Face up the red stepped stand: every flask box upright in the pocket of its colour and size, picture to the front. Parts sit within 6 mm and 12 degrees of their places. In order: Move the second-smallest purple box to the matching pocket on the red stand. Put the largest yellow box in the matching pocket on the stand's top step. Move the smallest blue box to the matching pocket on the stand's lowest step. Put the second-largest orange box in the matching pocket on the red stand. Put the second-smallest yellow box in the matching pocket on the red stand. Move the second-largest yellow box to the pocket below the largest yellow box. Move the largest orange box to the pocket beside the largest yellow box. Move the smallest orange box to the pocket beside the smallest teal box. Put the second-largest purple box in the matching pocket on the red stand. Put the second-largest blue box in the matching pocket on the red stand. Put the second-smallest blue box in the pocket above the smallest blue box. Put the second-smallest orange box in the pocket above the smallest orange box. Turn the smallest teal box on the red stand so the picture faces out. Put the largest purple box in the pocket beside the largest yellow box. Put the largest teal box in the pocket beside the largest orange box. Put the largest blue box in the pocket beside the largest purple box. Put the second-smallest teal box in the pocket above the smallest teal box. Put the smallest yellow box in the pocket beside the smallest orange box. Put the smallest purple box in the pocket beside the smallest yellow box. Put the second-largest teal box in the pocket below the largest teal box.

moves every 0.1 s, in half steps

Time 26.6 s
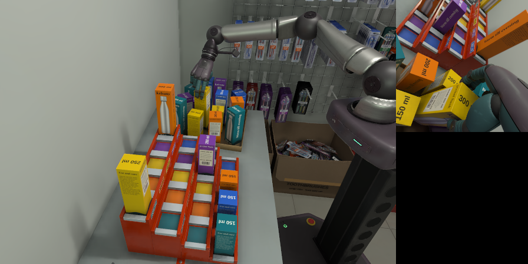C535 R511622501487599505465500406047t515514624i524576626m507576625r490540563l479540556e609558508

R502366498r500500497l501500498
R502364498r500500497l500500498
R502376496
R502404498i499489498m500490497r500501497l500500498
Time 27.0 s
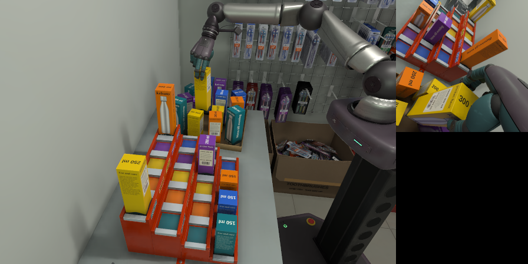C535 R511601501487599505465500406047t515513625i524575626m506575625r490540560l479540554e609548505

R502434498
R502462498r500501498l500501498
hold
hold
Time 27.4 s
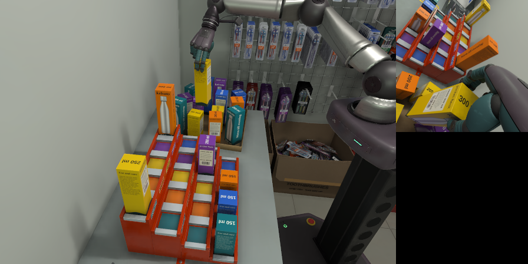C535 R511594501487599505465500406047t515513625i524575626m506575625r490541557l478541552e609545503

Rr500501499l500501499
hold
hold
R504482484500508500500r499501499
R502466464500516500500e522474498
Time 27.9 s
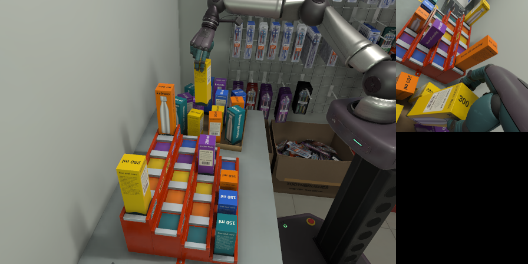C535 R510593500487599505463500407047t515513625i524575626m506575625r490542556l478541551e609544503

R501454438500528500500
R499452418500536500500
R495456398498542500500
R493460384498546498500
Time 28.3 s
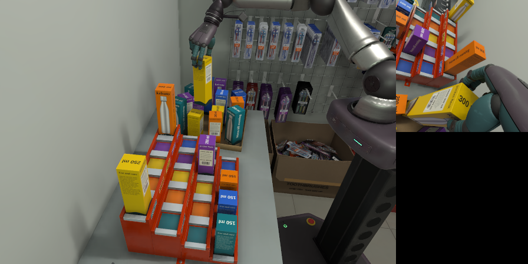C535 R510586486489599507445500416047t515513625i524575626m506575625r490542556l478542551e615535501

R489464370498548498500
R485468362498550498500
R479474358498550500500e497412422
R473480356498550500500
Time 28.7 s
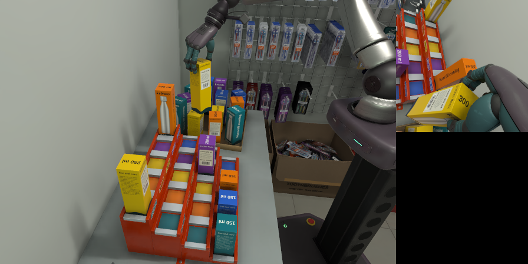C535 R507582467493599509426501433047t515513625i524575626m506575625r490542556l478542551e617520491

R465484358498550500500t500520497r500501500
R457486360498550500500
R447492364498550500500
R437494369498550500500
